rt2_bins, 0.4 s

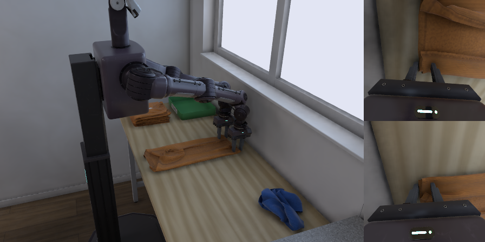R 594 -73 15, -5 0 -100, -100 -3 5, 32. L 586 75 15, -4 0 -100, -100 -3 4, 34. Base. Camera -168 -1279 892, 31 83 -45, 93 -36 -1

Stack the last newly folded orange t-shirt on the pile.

0 123 128 128 129 127 128 213 124 128 128 127 129 128 212 128 128 128
